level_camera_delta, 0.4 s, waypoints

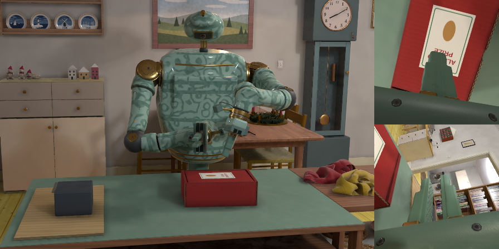R 32 368 1666, -23 0 -97, -1 -100 1, 12. L 133 384 1572, -33 92 -20, -14 16 98, 0. Base. Camera 545, 0 18 98, 100 -1 0

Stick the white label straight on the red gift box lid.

R500500500500500500500 L585476507501500500500 B500500500
